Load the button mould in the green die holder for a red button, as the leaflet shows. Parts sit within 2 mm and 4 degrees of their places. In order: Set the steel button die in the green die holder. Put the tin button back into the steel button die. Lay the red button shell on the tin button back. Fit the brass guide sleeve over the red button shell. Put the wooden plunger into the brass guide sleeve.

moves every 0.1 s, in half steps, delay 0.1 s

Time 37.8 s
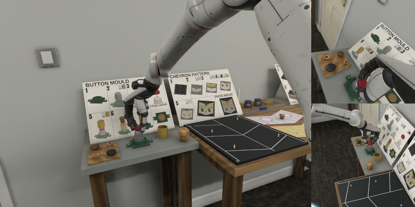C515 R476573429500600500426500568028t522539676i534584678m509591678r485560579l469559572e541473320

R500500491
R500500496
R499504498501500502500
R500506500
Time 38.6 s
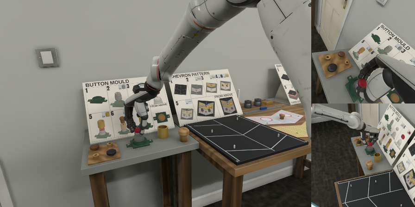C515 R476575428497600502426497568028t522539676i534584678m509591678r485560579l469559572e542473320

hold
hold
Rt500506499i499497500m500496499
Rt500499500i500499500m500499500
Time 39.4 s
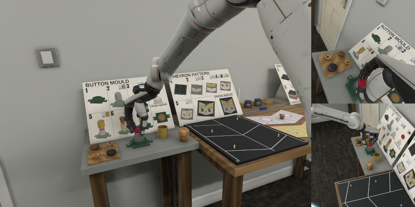C515 R476575428497600502426497568032t521536677i534586679m509593678r485560579l469559572e542473320

R517478507t500492500i500512500m500508500r500500504l501498504
R534474519t500487500i500518500m500512500r500498505
R557474534499500498500t500484500i500519500m500515500r500498510l501498508
R576480544496500497500t500487500i500517499m500513499r500498507l501498506
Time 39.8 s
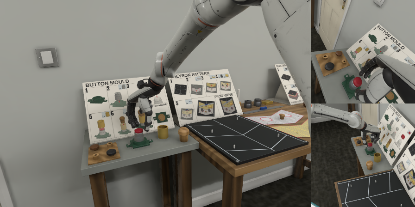C515 R481571431497600502426496568056t521526677i534602679m509604679r486559584l469557576e543472320

R583488550496500497500t500494500r500500505l500500504
R581494549498500496500t500499500r500500503l500500502
R565504536t500501500r500500503l500500503
R546510524
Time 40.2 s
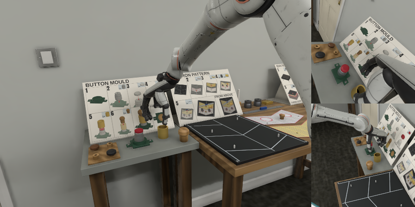C515 R498569442499600500426499568076t521517677i534615678m509614678r486558592l469556582e548475326

R524510512r500499502l501500502
R509506504
R502502499501500497500
hold
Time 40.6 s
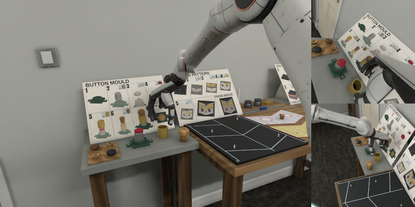C515 R503571444499600500426500568076t521518677i534615678m509614678r486557594l470556585e550477328

hold
hold
R499504498t500505500i500495500m500495500
R499510498
R501526497t500505500i500495500m500495500
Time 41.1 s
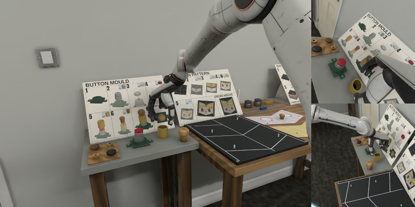C515 R503571444500600500426500568073t521519677i534614678m509613678r486557594l470556585e549477329

R501540497t500504500i500495500m500496500
R502544499t500504500m500496500
R500532500t500504500i500496500m500496500
R501520497t500504500i500496500m500496500
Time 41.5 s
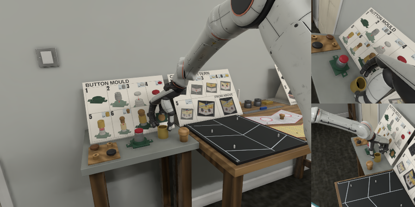C515 R503579444500600500426500568061t521525677i534607678m509607678r486557594l470556585e549479331

R501512497t500504500i500496500m500496500
Rt500504500i500496500m500496500
Rt500499500i500496501m500496501
Ri500496501m500496501
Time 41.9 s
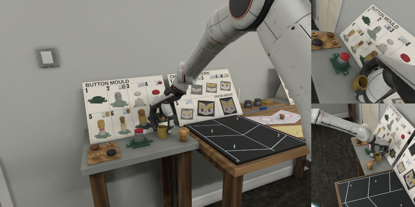C515 R503583444500600500426500568052t521528677i534602678m509601677r486557594l470556585e549480332

Ri500495500m500495500
Ri500493500m500494500
Ri500494500m500494500
Ri500494500m500494500
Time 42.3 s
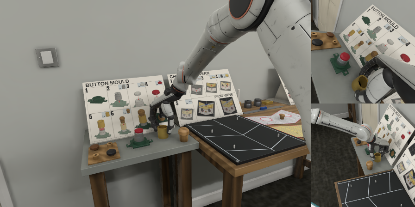C515 R503582444500600500426500568047t521527677i534595678m509595678r486557594l470556585e549480332

Rt500507499i499497499m500498499r500500499
R501496497t501517497i499494498m499495497r500501496l500500497
R501488497t502527495i498490497m499491496r500500496l501500496
R496468496t502527494i498488496m499489495r500500496l501501496
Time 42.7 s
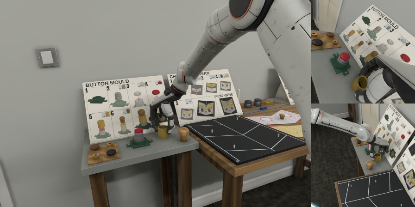C515 R503582444500600500426500568043t521528676i534592678m509592678r486557592l470556584e549480332

R489448492t502527494i498486496m500487495r500500496l501501496
R471432483r500501496
R453424474r500501496l500501497
R435426464r500501496l500501497
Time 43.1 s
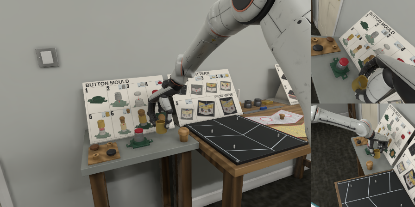C515 R500573443500600500426500568041t522530676i534592678m509592678r486557587l470557578e548477328

R426440457
R423460454r500501496l500501497
R430478459
R446498469
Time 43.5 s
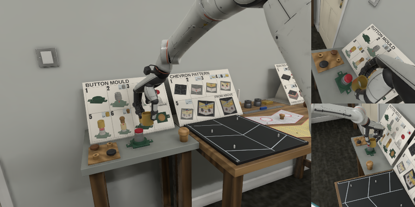C515 R485561434500600500426500568041t522530676i534592678m509592678r486558582l469558575e545472320

R468512480t501526494r499502498l500501498
R487514491
R498506496
hold
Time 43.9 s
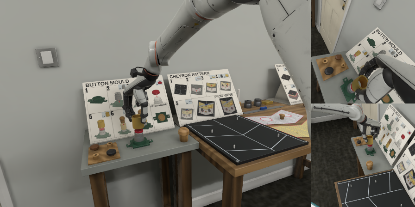C515 R476563430501600500426500568041t521530676i534592678m509592678r486560579l469560572e542472319

R502498499
hold
hold
hold
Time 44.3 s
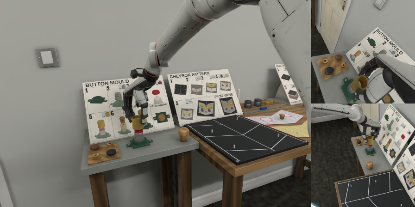C515 R476564430500600500426500568041t521530676i534592678m509592678r485560579l469560572e542472319

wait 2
R503498496
R503502496
R503508496
R501514497
R501518497
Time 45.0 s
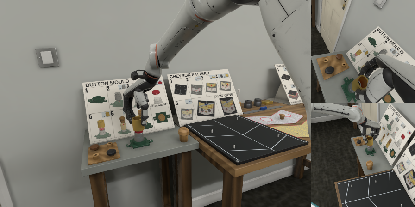C515 R477565429500600500426500568041t521530676i534592678m509592678r485560579l469560572e542472319

R501520497
R502522499
R502520499
R502512499
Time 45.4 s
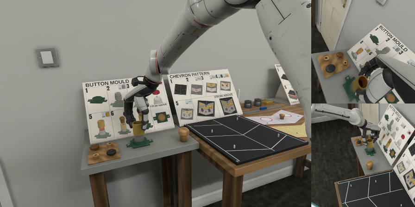C515 R476571429500600500426500568041t521530676i534592678m509592678r485560579l469560572e541473320

R501504497
hold
hold
hold
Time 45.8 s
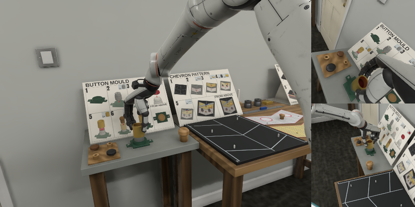C515 R476572429500600500426500568041t521530676i534592678m509592678r485560579l469560572e541473321

R502498499t501514498i499493498m500494498
Rt501500500i500499500m500499500
Rt500499500i500501500m500501500
R501496497t500499500i500502500m500502500
R501492497t500499500i500502500
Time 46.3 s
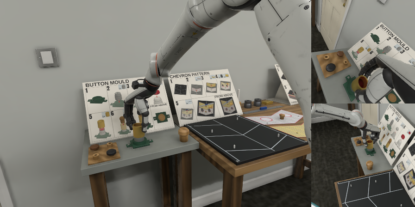C515 R476572430500600500426500568044t521528677i534593678m509593678r485560579l469560572e541473321

R501484497t500498500i500502500m500502500
R508466498t500493500i500512500m500512500r500500504l501498504
R518450500t500489500i499517500m500517500r500498505l500499505
R547444503t500492500r500498510l500498504
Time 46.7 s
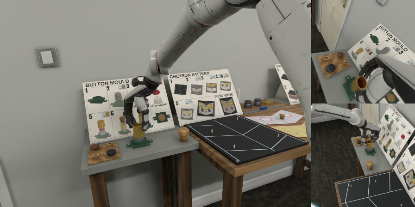C515 R477569429500600500426500568053t521525677i535599678m509599678r486560580l469559573e542473320

R575454502t500498500l501497505
R598472504t500502500l502497505
R607494504r500500503l501500502
R609512503r500500503l501500503
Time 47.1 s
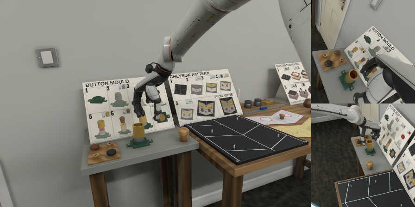C515 R491559430500600501426499568073t521519677i534612678m509612678r486558590l469555580e548469315

R607520504t500501500
R600528503r500499502
R589532502l500500502
R571532502
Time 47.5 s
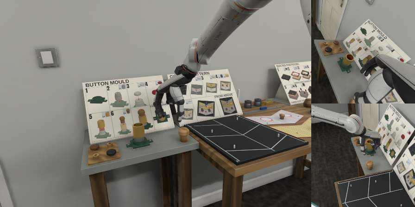C515 R514563431499600501426499568071t521520677i534612678m509612678r486558593l470555583e555468315

R547528501
R524520499
R508510498
hold
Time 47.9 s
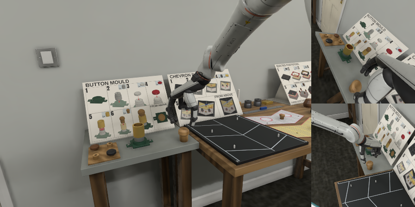C515 R525570432500600500426500568071t521520677i534612678m509612678r486557594l470555584e558469317

hold
hold
R500506500t500503500i500497500m500497500
R500518500t500505500i500495500m500494500
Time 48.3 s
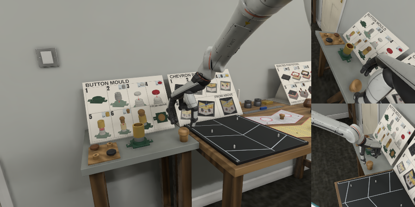C515 R526570432500600500426500568071t521520677i534612678m509612678r486557594l470555584e558469317

R502536499t500505500i500495500
R501544497t500505500i500494500m500494500
R501536497t500504500i500494500m500494500
R499518498t500504500i500494500m500494500
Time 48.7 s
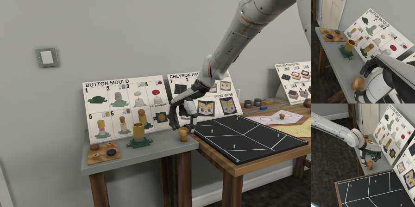C515 R526578432500600500426500568057t521526677i533605678m509604678r486557594l470555584e558471320

R501506497t500504500i500494500m500494500
R501500497t500505500i500494500m500494500
Rt500505500i500494500m500494500
Rt500505500i500493500m500494500
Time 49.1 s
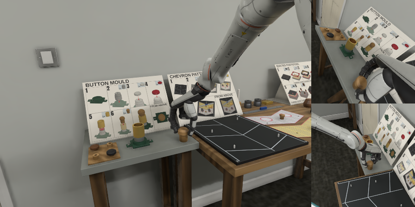C515 R526580432500600500426500568044t522531677i534597678m509596678r486557594l470555584e558471321

Rt500502499i500498499m500499499
Rt500509498i500496498m500497498r500500498l501500499
Rt501517496i499494498m499494497r500500496l501501496
Rt501521496i499491498m499491497r500500496
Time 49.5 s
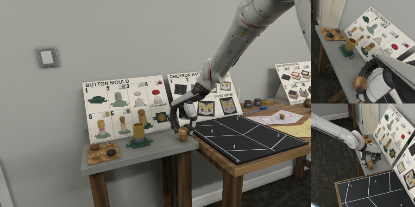C515 R526580432500600500426500568042t521532677i534595678m509595678r486557593l470555584e558471321

R499494498t502519496r500500496l501501496
R497490499i498490498r500500496l501501497
R487478497t501518496r500501496l501501497
R474468497m500491497r500501496l500501497
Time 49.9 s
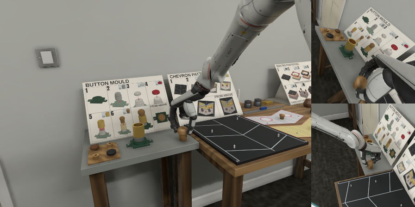C515 R525579432500600500426500568040t522534676i534595678m508594678r486557587l470557578e558471320

R453454497500500500500
R437446496r500501496l500501497
R425442493
R419442494r500501497l500501497
